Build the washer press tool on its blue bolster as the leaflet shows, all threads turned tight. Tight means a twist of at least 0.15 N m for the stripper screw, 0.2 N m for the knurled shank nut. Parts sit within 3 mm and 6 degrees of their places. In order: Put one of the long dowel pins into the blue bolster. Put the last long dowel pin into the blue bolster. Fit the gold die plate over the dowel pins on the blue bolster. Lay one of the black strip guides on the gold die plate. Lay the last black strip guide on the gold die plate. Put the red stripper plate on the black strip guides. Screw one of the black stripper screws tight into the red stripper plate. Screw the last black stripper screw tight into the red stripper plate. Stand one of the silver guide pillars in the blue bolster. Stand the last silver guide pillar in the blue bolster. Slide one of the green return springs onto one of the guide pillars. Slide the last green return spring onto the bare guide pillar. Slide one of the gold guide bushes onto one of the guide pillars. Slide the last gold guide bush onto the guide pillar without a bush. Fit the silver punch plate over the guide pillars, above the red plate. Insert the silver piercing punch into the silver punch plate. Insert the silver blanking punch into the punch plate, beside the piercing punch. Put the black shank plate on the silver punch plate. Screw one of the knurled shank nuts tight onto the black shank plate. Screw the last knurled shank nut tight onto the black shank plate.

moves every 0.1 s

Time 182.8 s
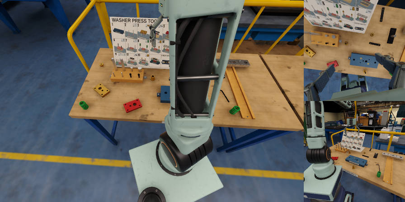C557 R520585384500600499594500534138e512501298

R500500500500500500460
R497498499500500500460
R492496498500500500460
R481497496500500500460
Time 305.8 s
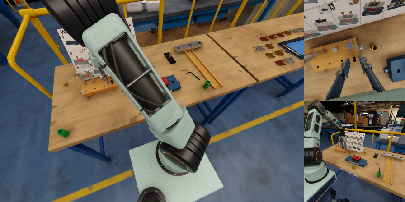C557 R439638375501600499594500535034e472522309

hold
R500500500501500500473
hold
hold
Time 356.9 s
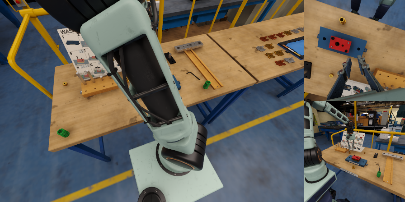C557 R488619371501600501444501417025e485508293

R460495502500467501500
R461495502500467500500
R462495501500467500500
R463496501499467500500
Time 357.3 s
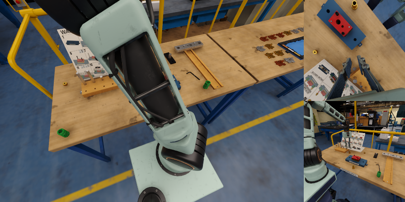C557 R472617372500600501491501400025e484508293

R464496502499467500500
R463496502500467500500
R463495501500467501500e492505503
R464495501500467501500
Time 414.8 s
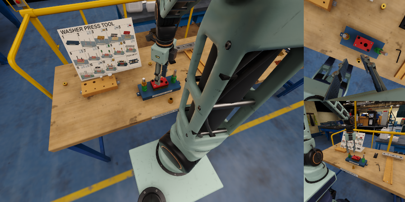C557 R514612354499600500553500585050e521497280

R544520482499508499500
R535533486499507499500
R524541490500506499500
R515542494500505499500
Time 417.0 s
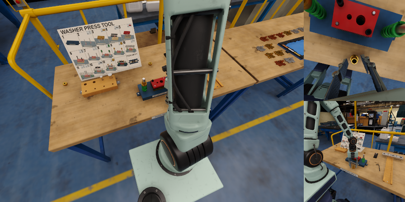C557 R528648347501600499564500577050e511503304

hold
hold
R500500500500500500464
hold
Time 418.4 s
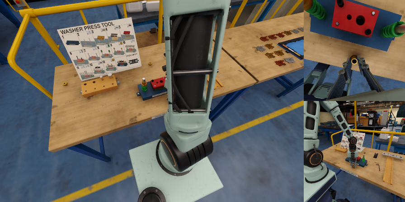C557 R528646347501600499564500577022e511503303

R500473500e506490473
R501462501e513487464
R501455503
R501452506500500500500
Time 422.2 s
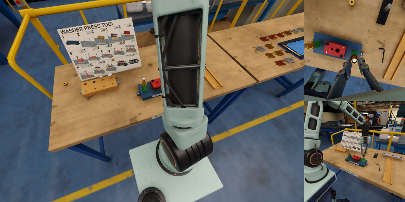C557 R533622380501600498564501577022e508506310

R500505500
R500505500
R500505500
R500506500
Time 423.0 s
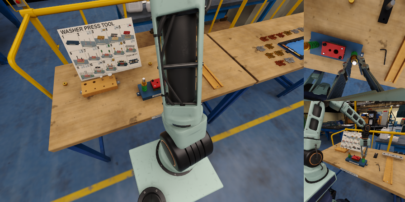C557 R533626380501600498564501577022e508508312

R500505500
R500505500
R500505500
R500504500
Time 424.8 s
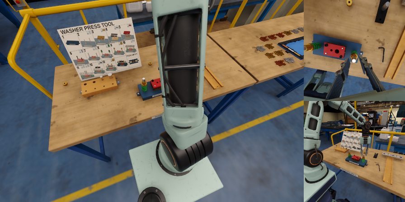C557 R534619381501600498569501572036e508507311

R505463518501522500540
R508470528500530500540
R510484535500532500540
R511494539501533500529
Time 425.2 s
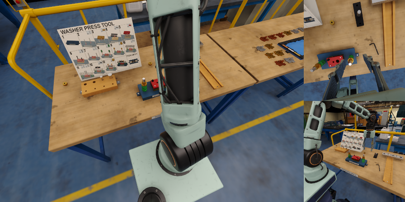C557 R537608393500600499593500536074e507509315

R512504540501533500500e491527539
R511511539501532500500
R508521531501528500500
R507527521501522500500
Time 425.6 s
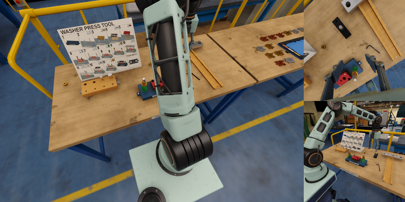C557 R541615408500600499600500492082e504521331

R504522511501513500500
R501512504501506500500
R500504501
R500501500501500500500
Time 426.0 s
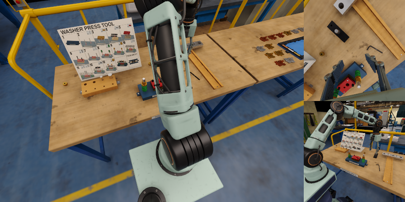C557 R542620410500600500599500483082e504525335

hold
hold
hold
B503496500
B507490500
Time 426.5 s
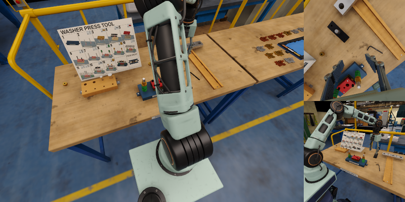C557 R542619410500600500599500483082e504525335

B513483500
B518477500
B521472500
B524468500
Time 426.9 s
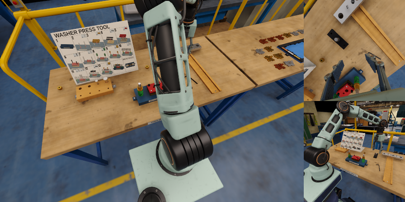C557 R542620410500600500599500483082e504525335

B525466500
B525467500
B524468500
B522471500
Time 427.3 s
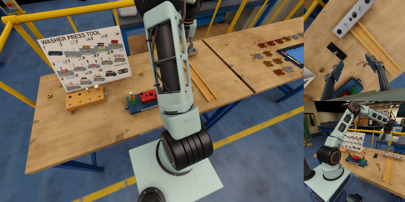C557 R542620410500600500599500483082e504525334

B519475500
B515481500
B510487500
B504494500
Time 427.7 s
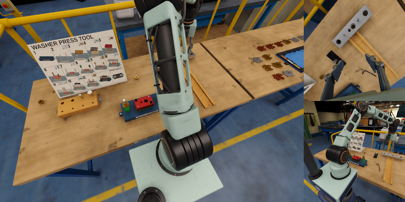C557 R542620410500600500599500483082e504525334

hold
hold
hold
hold
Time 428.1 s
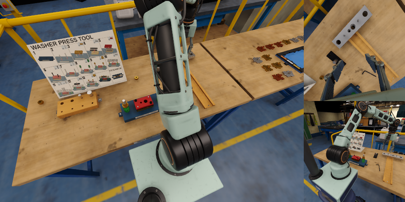C557 R542620410500600500599500483082e504525334

hold
R501497504500503500500
R503496510500507500500
R506501519500514500500
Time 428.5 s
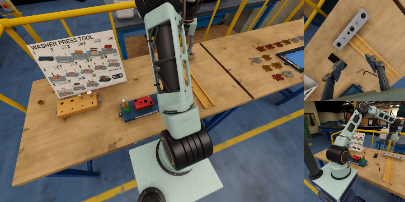C557 R543619413500600500597500476082e504526336

R508507527500521500500
R508511530500525500500
R508512528500527500500
R507513527501529501500
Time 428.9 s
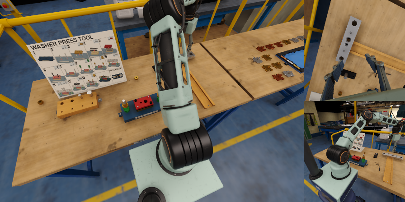C557 R546623426500600499581499441082e508539346

R507514527501529501500
R508516527501529500500
R507518525501528500500
R505521521501524500500
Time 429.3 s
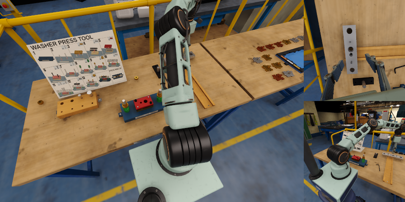C557 R549630437500600499549499413082e516553354

R504523516501519500500
R503521510500512500500
R501516505501506501500
R500509501
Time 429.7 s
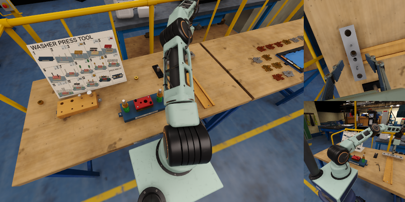C557 R550639440500600500535500406082e521562358

R500504500
R500501500
hold
hold
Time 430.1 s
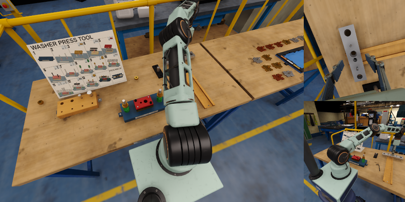C557 R550639440500600500535500406082e521562358

hold
hold
R502505500
R503510501499501499500
R503517501
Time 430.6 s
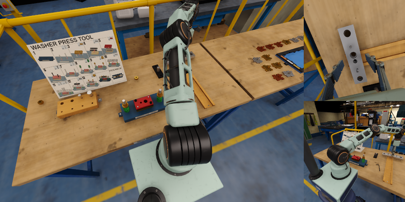C557 R551642440501600499534499406082e521564358

R502520500
R501515500
R500508500
hold
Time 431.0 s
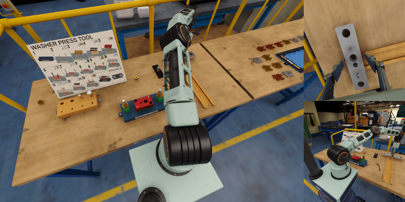C557 R552648440501600499534499406082e521567359

hold
hold
R500500500500500500464
hold
hold
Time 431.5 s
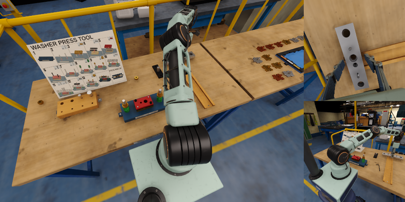C557 R551648440501600499534499406071e521566359

hold
hold
hold
hold
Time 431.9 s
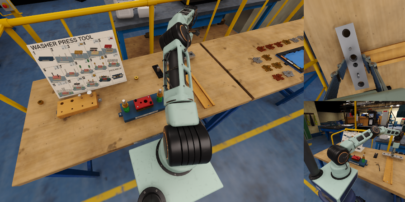C557 R551648440501600499534499406055e521566359

hold
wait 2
R500494500
R499487498e495493497
R497476487e480475491
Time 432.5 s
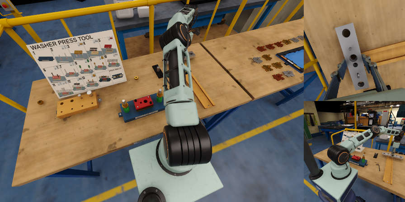C557 R551646440500600499534499406055e520565358

R494471473501500500500e468458485
R491471461e463451478
R490476453
R488481449
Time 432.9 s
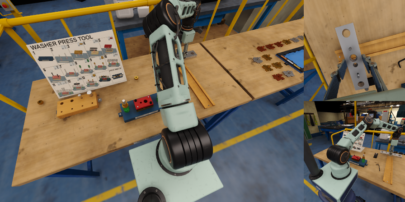C557 R548635424500600501534501406055e505545349

R489485450499500500500
R491490455
R493493463499500501500
R495498476
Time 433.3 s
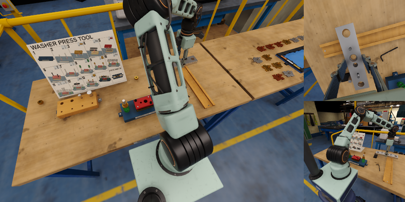C557 R544631405500600501534501406055e497530337

R498502490
R499502498
Re496503502
hold
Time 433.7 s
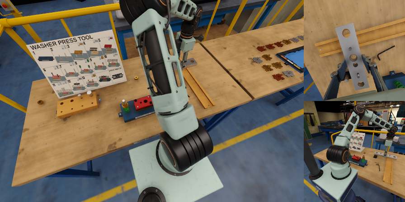C557 R543633402499600500534500406055e496530336

hold
hold
B499503500
B498508500
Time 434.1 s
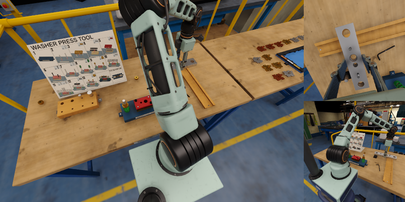C557 R543633402499600500534500406055e495530336

B498513500
B497518500
B496523500
R500497499 B495527500
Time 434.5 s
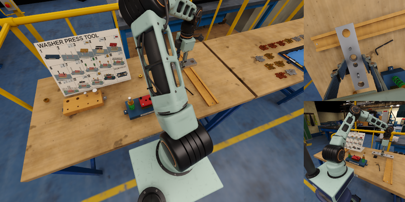C557 R543633402499600500534500406055e497530337

B494530500
B493533500
B493535500
B494535500
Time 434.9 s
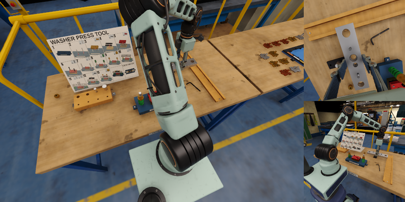C557 R543633402499600500534500406055e497530337

B494536500
B493536500
B493535500
B494532500
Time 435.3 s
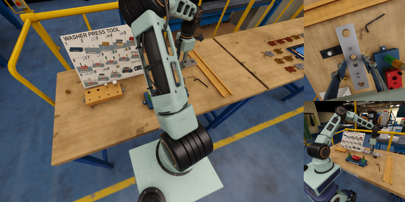C557 R543633402500600500534500406055e497530337

B495530500
R500498500 B495527500
B495523500
B496518500
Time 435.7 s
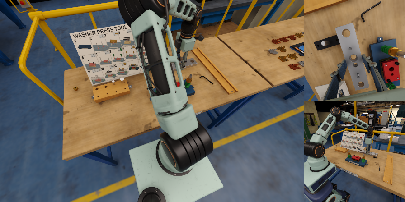C557 R543633402500600500534500406055e496530336

B498513500
B499508500
hold
hold
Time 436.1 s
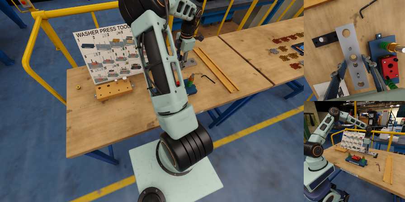C557 R543633402500600500534500406055e495530336

hold
hold
hold
hold
R500497500
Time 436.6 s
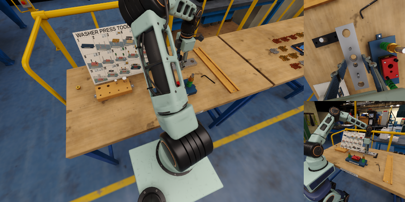C557 R543633402499600500534500406055e495530336

R500492499
R500484498
R499472495
R498462491
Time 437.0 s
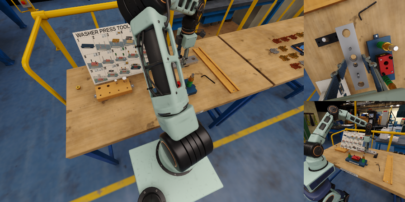C557 R543625401500600500534500406055e496527333

R495459480
R493464469
R491475460499499500500e492475463
R489485455499499499500
